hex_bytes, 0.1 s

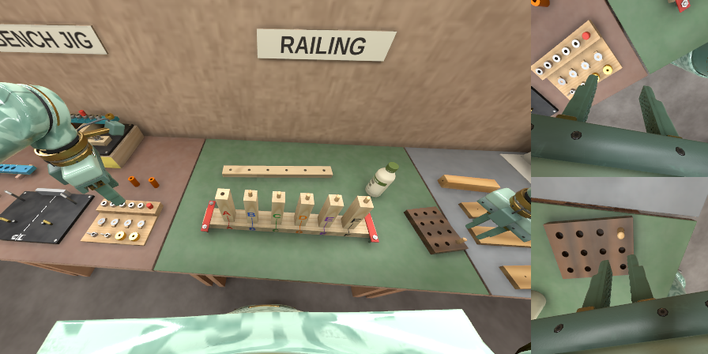R 582 485 199, -1 100 -1, 27 0 -96, 21. L -359 363 245, -1 100 -1, 64 -1 -76, 53. Base. Head -1 52. Camera 1418, 0 78 62, 100 0 0

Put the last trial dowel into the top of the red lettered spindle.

83D819861800800800CFF800800800800800800841800800800800800
